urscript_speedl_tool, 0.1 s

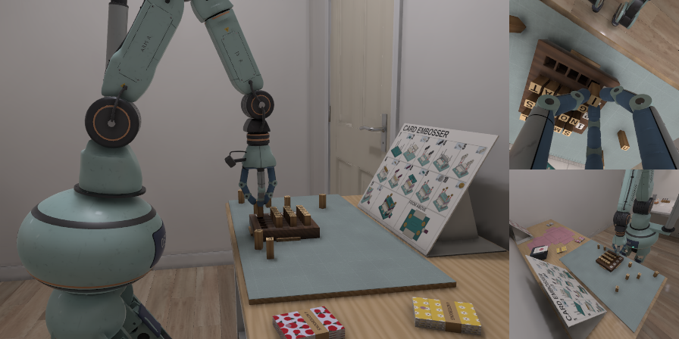R 6 274 1050, 0 100 0, -11 0 99, 15, tips 0 -15 147, 15 9 146, -13 8 147. Base. Camera 364, -1 18 98, 100 3 0

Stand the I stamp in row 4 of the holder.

speedl(in_tool([0.002, 0.000, 0.010, 0.02, 0.12, 0.25]), a=5)
rq_move(254)
set_thumb([0.000, 0.000, 0.000])
set_index([0.000, 0.000, 0.000])
set_middle([0.000, 0.000, 0.000])
set_base([0.000, 0.000, 0.00])
